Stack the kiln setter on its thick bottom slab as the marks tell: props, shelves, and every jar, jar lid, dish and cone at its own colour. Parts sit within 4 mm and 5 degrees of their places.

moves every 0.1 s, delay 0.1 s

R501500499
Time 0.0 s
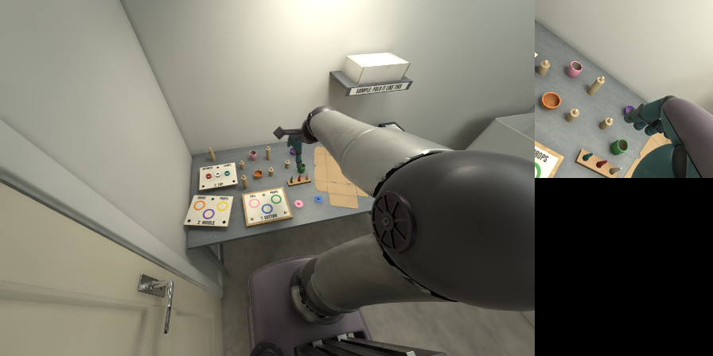C551 R523616368500600500483500598096t515488623i521606624m504606625r487607622l472604602e531531260

hold
Ri501500500r500489501l500498501
Ri502500500m501500500r500458494l502476507
Rm502500500r502437467l506446496
Rm502500500r503451448l507440468
Ri501500500l505463455
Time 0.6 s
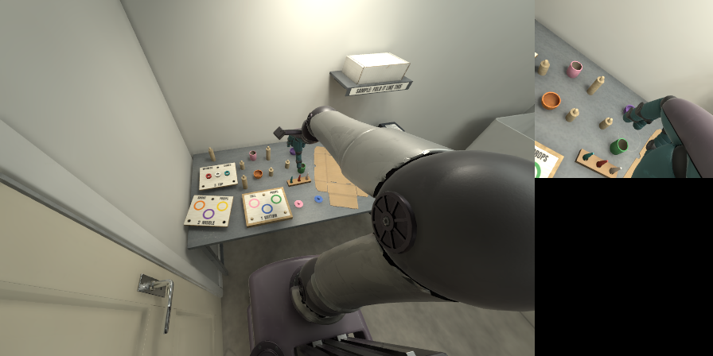C551 R523617368500600500483500598096t515488623i523605624m505606625r489549601l476560605e531531260

Rl501490466
hold
Rt500501500i500499500m500499500r500501495l500501494
R504498507500498500500t500512501i500485501m500488500
R509495518500496500500t500512501i500485501
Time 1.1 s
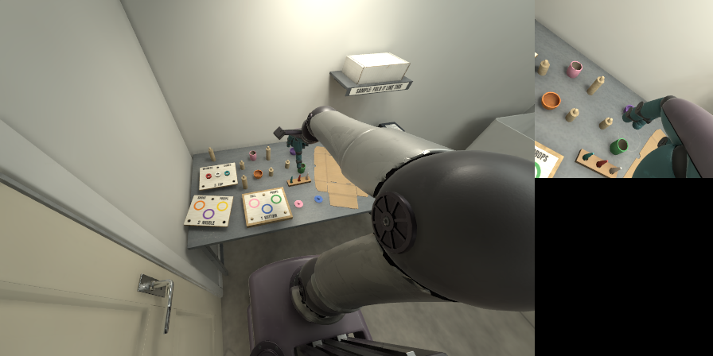C551 R523617368500600500483500598096t515489623i524604625m506605625r490540568l478538561e531531260

R516499533500491500500t500514501i500488500m500488500
R522507546500487500500t500513500i500489500m500488500
R526517553500484500500t500512500i500495500m500488500
R527524556500482500500t500506500i500495500m500495500
R527531553501480501500t500504500i500497500m500495500
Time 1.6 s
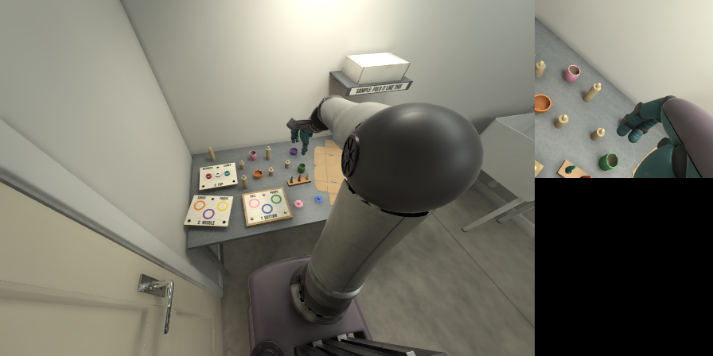C551 R530619384500600499468501595058t515511624i524584625m506584625r490540566l479539560e529532276

R525536551501478501500t500510499i500494500m500495499r500500499l500501499
R524541547501477501500t500500499i500499500m500499500r499500500l500501500
R522545543501477500500t501513499i500493500m500493499r500500498l500500499
R520550538501477500500t500496501i500501500m500501501r500500501l501500500
R517553534501477500500m500501500r500500501
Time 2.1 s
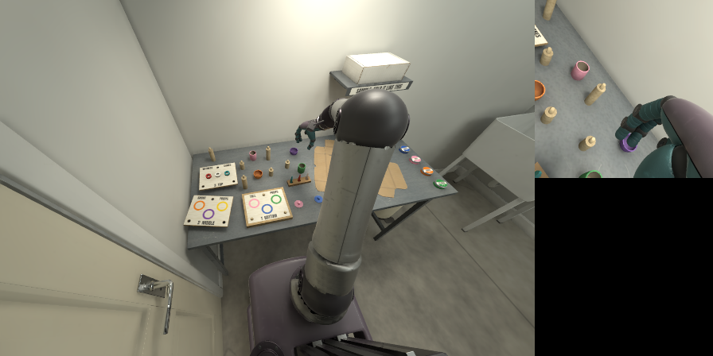C551 R540635405500600499439501579042t516520624i524577626m506578625r490540565l478539559e537543306

R515557530501478500500r500500501
R513560525501479500500t500497500
R510563519501480500500
R507564514500481500500
R505560509500484500500
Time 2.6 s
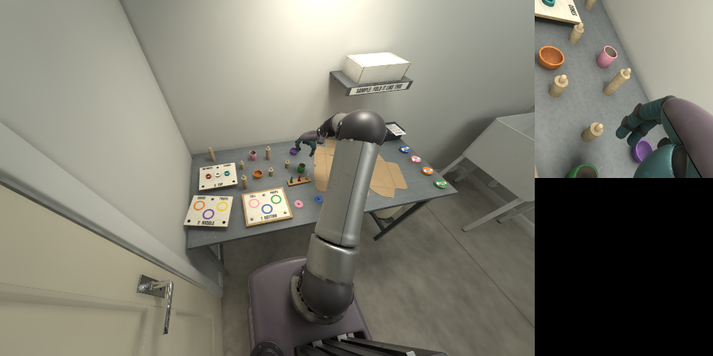C551 R546663417500600500416500554052t515513625i524580625m506581625r490540566l479539559e551568331

R503553505500487500500
R501538502501492500500
R500521500
hold
hold
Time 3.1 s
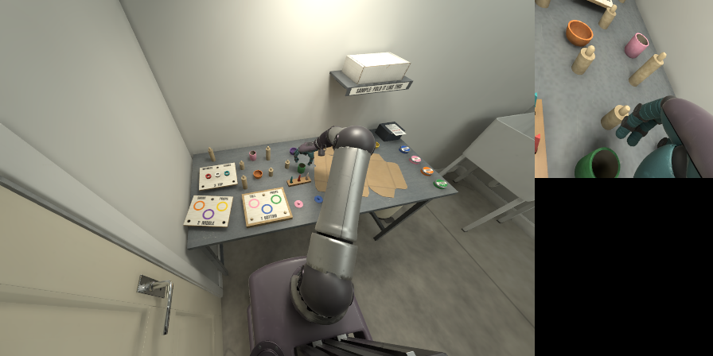C551 R546678419500600500410500544052t515513625i524580625m506581625r490540566l479539559e554580337

R500499499500500500500
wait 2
R499509498
R498518497e499511506
R498526497e500516508
R499525498e500516508
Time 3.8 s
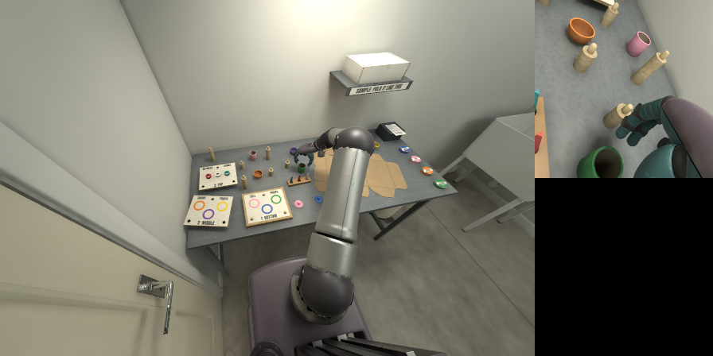C551 R546681419500600500410500543052t515513625i524580625m506581625r490540566l479539559e554582338

R500517499
R500508499
hold
hold
hold
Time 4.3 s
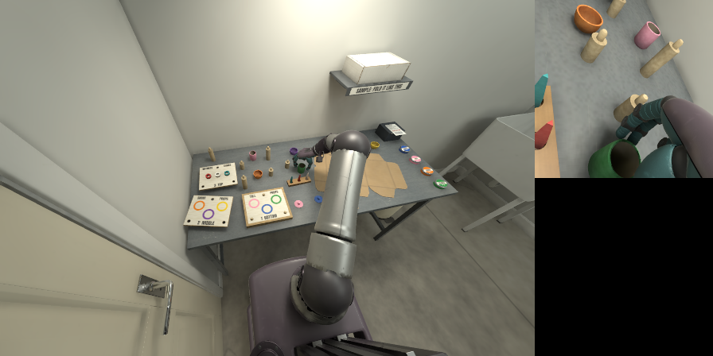C551 R546688418500600500410500543052t515513625i524580625m506581625r490540566l479539559e555585340

hold
hold
R499498498
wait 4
Rt500506500i500495500m500495500
hold
Ri500495500m500495500
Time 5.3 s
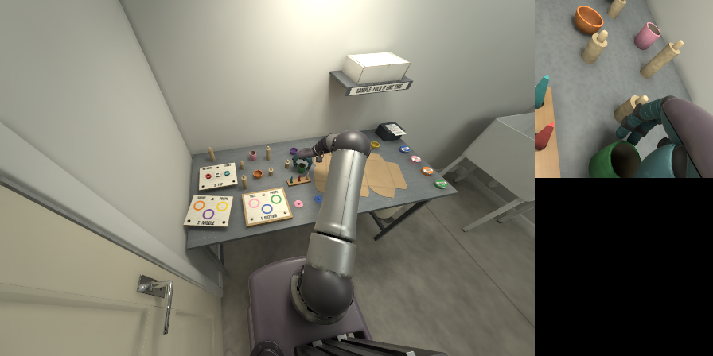C551 R546687418500600500410500543047t515516625i524578626m506578625r490540566l479539559e554585340

Rt500505500i500495500m500495500
Rt500505500i500495500m500496500
Ri500495500m500495500
Rt500500499i500495500m501500500
Rt500503499i500499500m500499500
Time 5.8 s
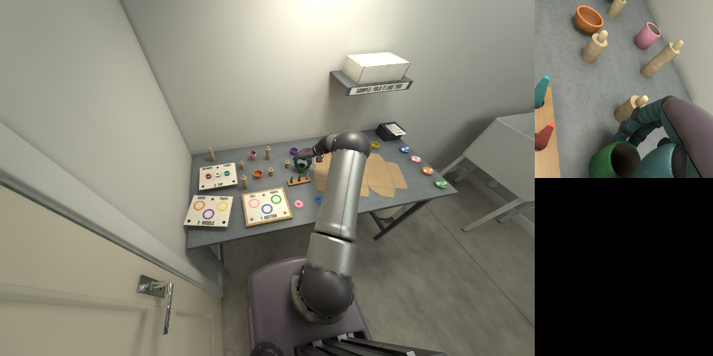C551 R546687418500600500410500543036t515521625i524571626m506572625r490540566l479539559e554585340

Rt500509498i500498499m500498499r500500498l500500499
Rt501511498i500497499m500497499r500500497l500500497
R500492499500499501500t501508499r500500497
R499478498500497501500t501508499i499496499m500496499r500500497l501500497
R496462493500494500500r500500497
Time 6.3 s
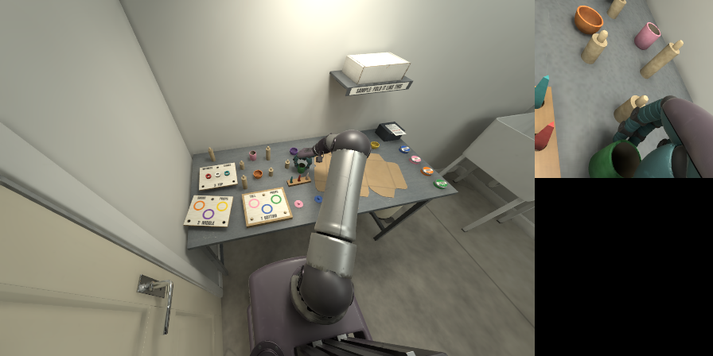C551 R546687418500600500410500543034t515522624i524571625m507572625r490540563l479539556e555584339

R489450483500491500500r500500497l500501498
R480449472500487500500r500500497l500500498
R472455461500484500500
R466467453500482500500r500501498l500501498
R462477448500480500500t501510498i499495499m500495498r500501498e483463477
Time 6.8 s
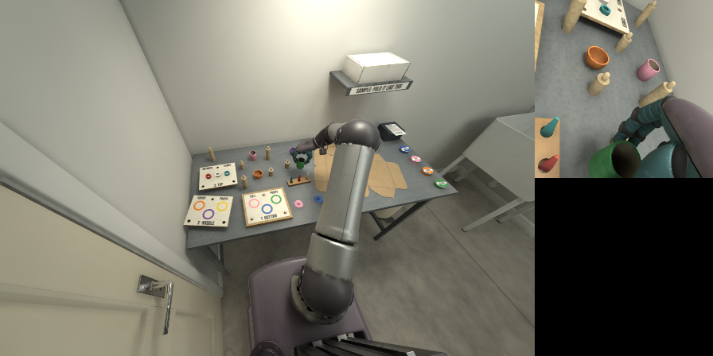C551 R539668409500600500404500528034t515522624i524571625m506572625r490540559l479540553e551567331

R460487445499480500500t501511498
R460494444499479500500i499494499r500501498l500501499
R460502444499480500500l500501499
R460507444500480500500r499501499
R461514445500481500500
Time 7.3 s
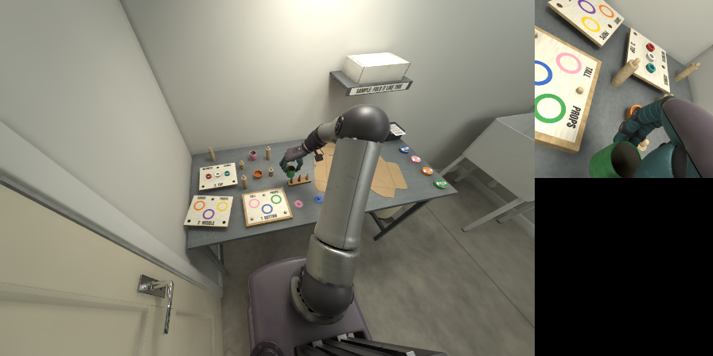C551 R525664389500600500400500502034t515522624i523571625m506572625r490541557l478542551e546557323

R463521448500483500500
R469528456499485500500r500501499
R478533468499489501500
R488529481499493501500
R495518491
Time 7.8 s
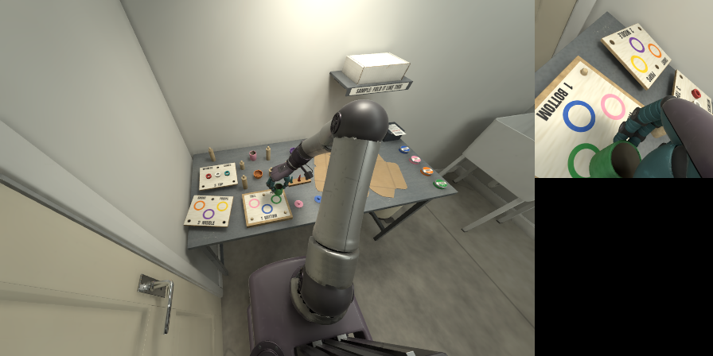C551 R510673369500600500403500478034t515522624i523570625m506572625r490542556l478542551e543555322

R498507496500499500500
hold
hold
hold
hold
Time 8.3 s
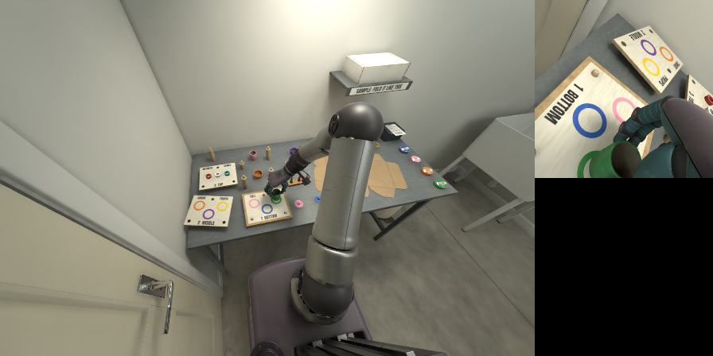C551 R509678367500600500403500475034t515522624i523570625m506572625r490543556l478542551e543557324

hold
R501499499
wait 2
R501504500500500499500
R501508500499500499500
R501510500499500498500
R501508500
R501505499
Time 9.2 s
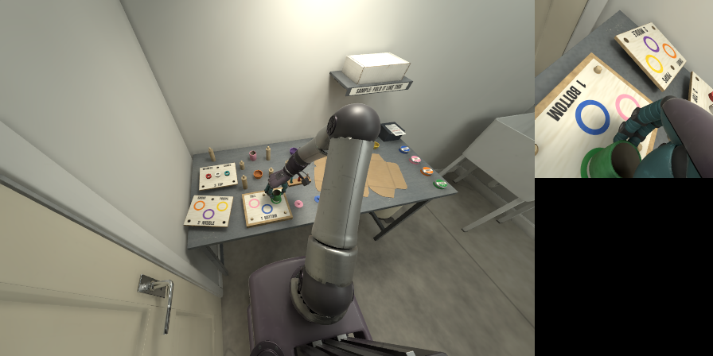C551 R509681367501600499403501475034t515522624i523570625m506572625r490543556l478542551e542559325

hold
hold
hold
Rt500509498i500496499m500496499
Rt500503500i500499500m500499500
Rt500499500i500501500m500501500
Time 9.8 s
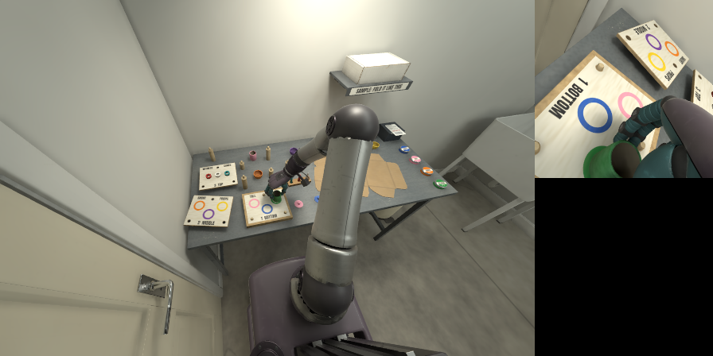C551 R509682367502600499403502475034t515522624i524571625m506572625r490543556l478542551e542559326

Rt500497500i500503500m500503500
Rt500495500i500505500m500505500
Rt500492500i500509500m500509500r500500503l501498502
Rm500506500r500499503l500499503
Rr500498507l500498506
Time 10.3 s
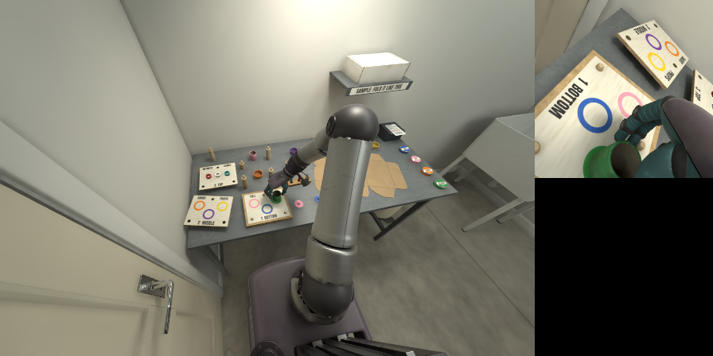C551 R509682367502600499403502475049t515515624i524578625m507580625r490542557l478541552e542559326

Rt500499500r500499504l500499504
hold
R500497500r500500502l501500502
R499485502e494493494
R497474508500502500500r500500502e492488489
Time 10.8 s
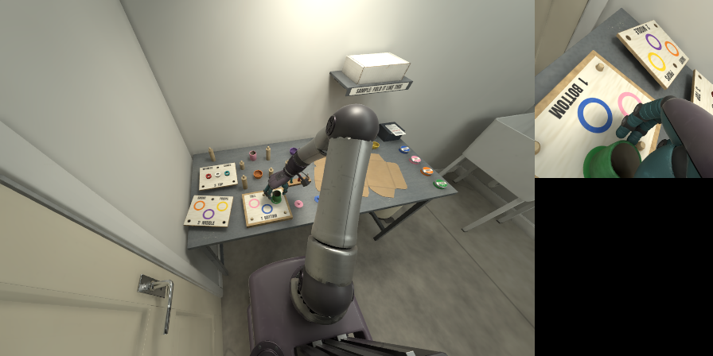C551 R509682367502600499403502475053t515513624i524581625m507581625r490541563l478539557e542559326

R489471525500508500500r500500502l500500501e489493494
R482478543500514500500l500500501e488503505
R476487557500519501500e486512514
R474493561500522501500
R474496560501524501500
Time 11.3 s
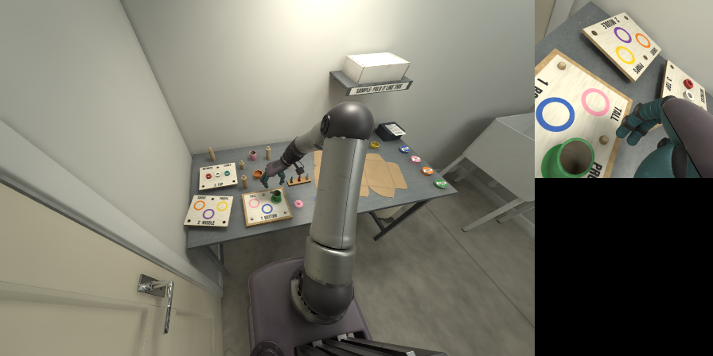C551 R504673379502600498401501488053t515513624i524581625m507581625r490541565l478539559e538558326

R474497558501524500500
R476498556502525500500
R476499555501525500500
R477500554501525500500
R477501555501525500500
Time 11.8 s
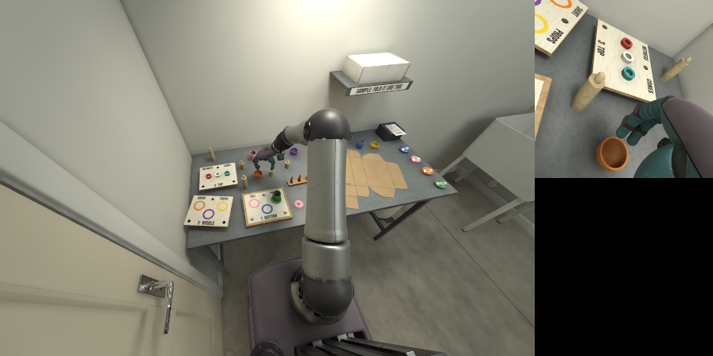C551 R493672403501600498403501522053t515513624i524581625m507581625r490541565l478539559e531566333

R476503556502525500500
R475504558502525500500e467533517
R474507560502524500500e464542518
R475509560502522500500e464551519
R478513553502519500500
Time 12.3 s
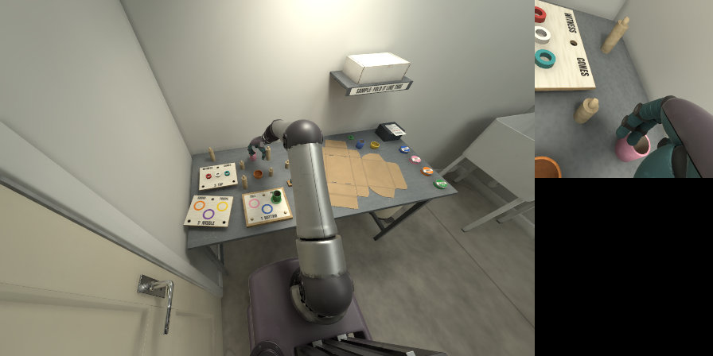C551 R482673430500600499419501558053t515513624i524581625m507581625r490541565l478539559e516583341

R482515541501514500500
R489512525501509500500
hold
hold
hold
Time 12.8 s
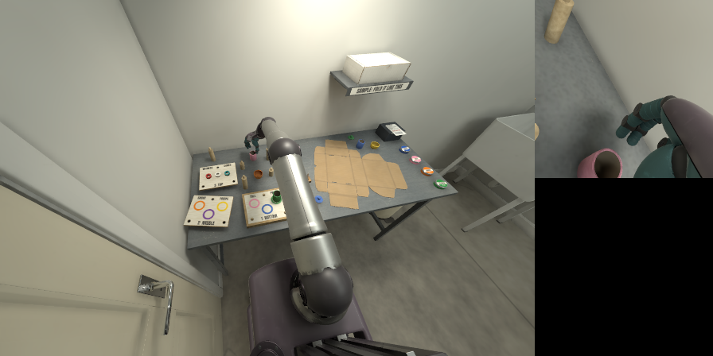C551 R476678444500600499429501570053t515513624i524581625m507581625r490541566l478539559e510596345

hold
hold
R501510499
R501519499
R501527499
R501525499
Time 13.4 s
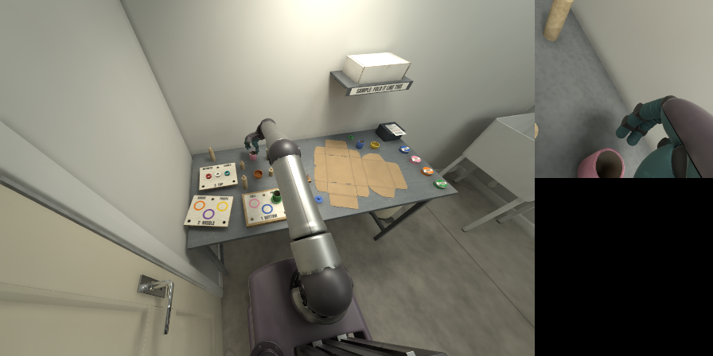C551 R476682444500600500429500571053t515513624i524581625m507581625r490541566l478539559e511599346

R501518499
hold
R501502499
hold
hold
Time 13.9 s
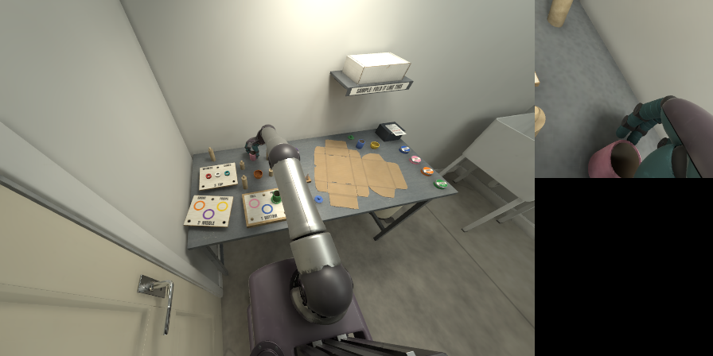C551 R476688444500600500429500570053t515513624i524581625m507581625r490541566l478539559e511602346

hold
Rt500505500i500495500m500496500
hold
Rt500505500i500495500m500496501
Rt500504500i500495500m500496501
Rt500504500i500495500m500495500
Rt500504500i500495500m500494500
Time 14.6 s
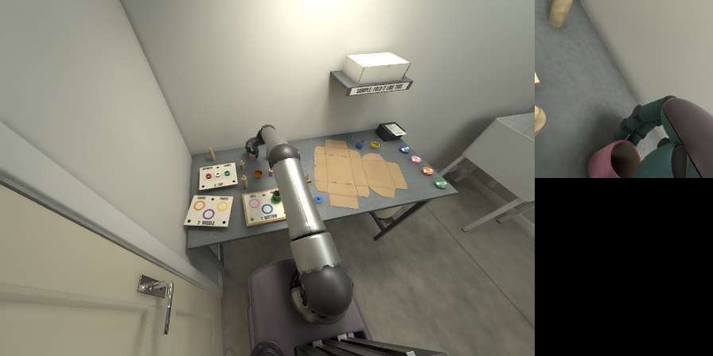C551 R476688444500600500429500570042t515518624i524575625m506576626r490541566l478539559e511602346

Rt500504500i500495500m500494500
Rt500499500i500499500m500495500
Rt500504499i500499499m500499499
Rt501509498i500497499m500498498r500500498l501500499
Rt501514497i499495499m500496498r500500497l501500497
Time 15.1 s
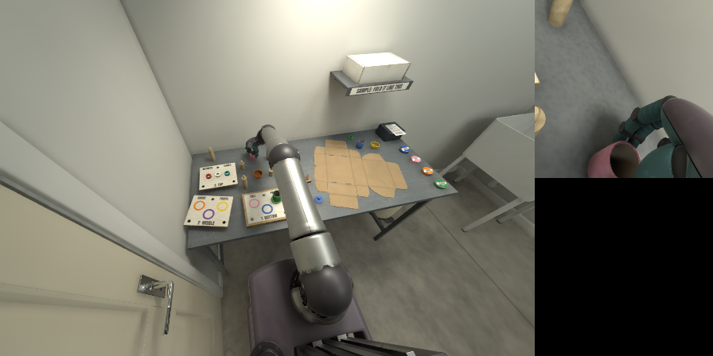C551 R476688444500600500429500570036t515519625i524570625m506570626r490541566l478539559e511602346

Rt501512498
R501496498501499500500i499494499m500494499r500500497l501500497
R501484496501497500500r500500497
R502469490501493500500l500500498
R503456473500486500500r500500497l500500498
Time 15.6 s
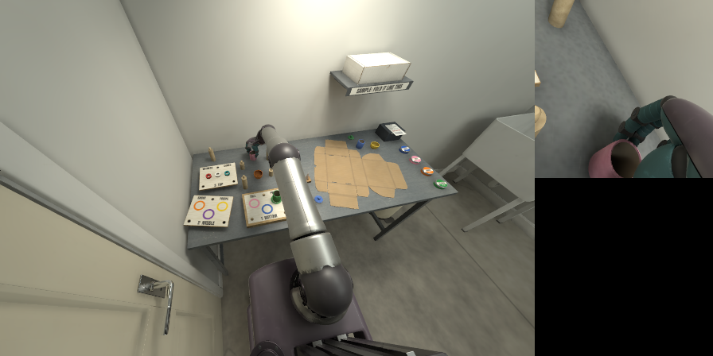C551 R476687444500600500428500570034t515522624i524570625m507571625r490541561l479539555e511601346

R505451453500478500500
R506456434499470500500r500501497l500501498
R506463423499465501500e523439474
R506473418499461500500
R505479416499459500500r499501499l500501499
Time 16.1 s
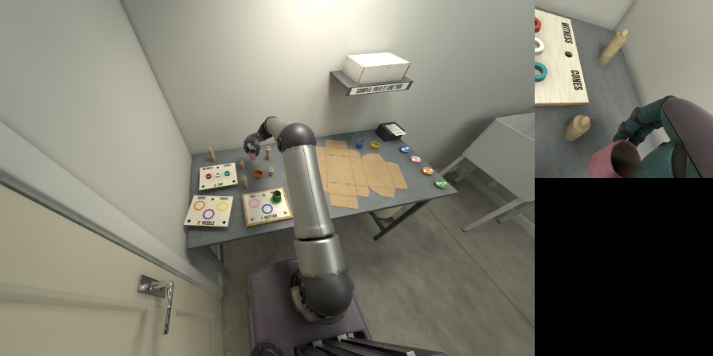C551 R477669425500600501410500544034t515521624i524570625m507571626r490541557l479540552e518577339

R506486414499458500500
R506491414499458500500
R507498413499459500500
R507506414499460500500
R507518417498463500500e503487487
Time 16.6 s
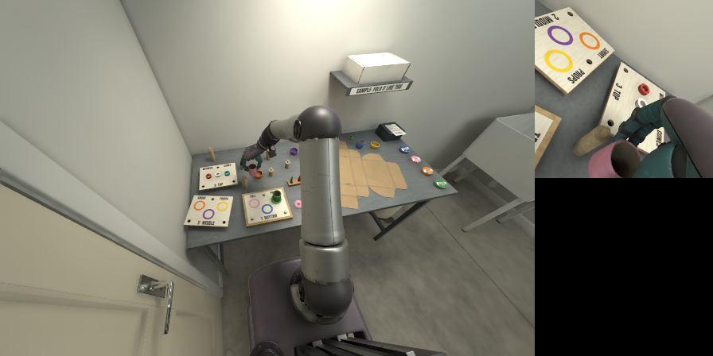C551 R479664390500600501401500486034t515521624i524570625m507571626r490542557l478541552e526560328

R506528425498467500500e499495495
R505537444499474500500e496506505
R503538465499482500500
R502528483499490500500
R501515493
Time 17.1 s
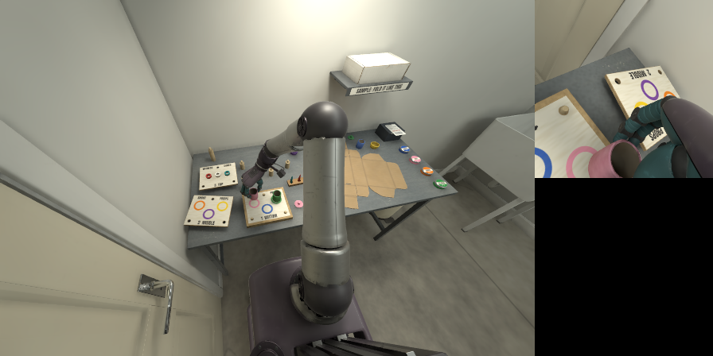C551 R481675363500600501416500445034t515521624i524570625m507571626r490542557l478541552e526558326

R501504498500498500500
R501500499
hold
hold
R501503499
R501507499500500499500
